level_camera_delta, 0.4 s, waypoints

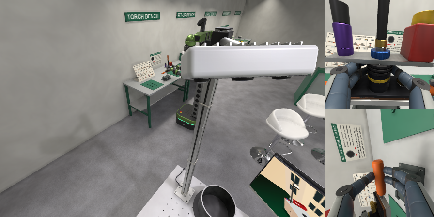R 210 906 2497, -64 45 62, 33 89 -31, 16, tips 0 -18 145, 12 15 145, -12 16 145. L 106 859 2407, -71 5 70, 70 1 71, 39, tips 0 28 144, 12 -29 146, -12 -28 147. Base. Camera 1866, 1 59 81, 100 -1 0

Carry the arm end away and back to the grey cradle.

R472569538501493504486t500528487i500477489m500474486 L479563532501494504486t500469487i500527491m500527491 B500500500
